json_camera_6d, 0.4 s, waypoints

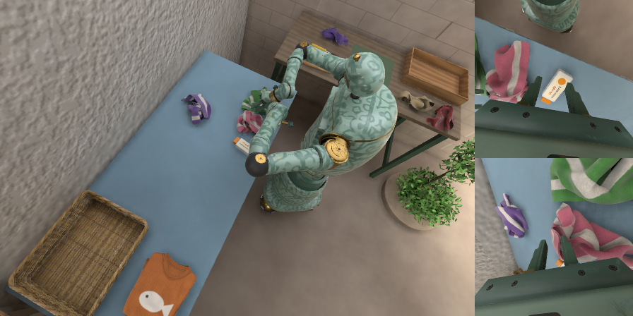R 101 -281 1298, -71 28 64, 70 31 64, 27. L 147 -110 1183, -12 42 90, -30 85 -44, 47. Base. Camera 1148, 12 -42 -90
{"right": {"position": [0.101, -0.281, 1.298], "rotation": [0.021, -0.906, 0.423, 0.704, 0.314, 0.637], "gripper": 0.027}, "left": {"position": [0.147, -0.110, 1.183], "rotation": [0.946, 0.324, -0.027, -0.303, 0.848, -0.436], "gripper": 0.047}, "base": [0.000, 0.000, 0.000]}

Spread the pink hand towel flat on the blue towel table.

{"right": {"position": [0.097, -0.274, 1.301], "rotation": [0.004, -0.905, 0.426, 0.690, 0.311, 0.654], "gripper": 0.027}, "left": {"position": [0.148, -0.104, 1.185], "rotation": [0.948, 0.317, -0.023, -0.295, 0.850, -0.436], "gripper": 0.044}, "base": [0.000, 0.000, 0.000]}
